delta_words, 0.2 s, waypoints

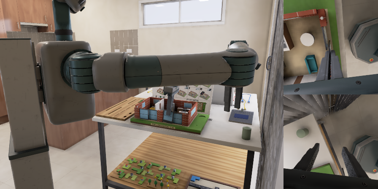R 405 300 911, 0 100 0, -84 0 -55, 66. L 147 405 1148, -11 99 5, -45 0 -89, 3. Base. Camera 478, 0 25 97, 100 2 0

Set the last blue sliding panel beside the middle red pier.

R right 0 tipaway 0 L right 1 down 2 near 1 close 3 B500500500
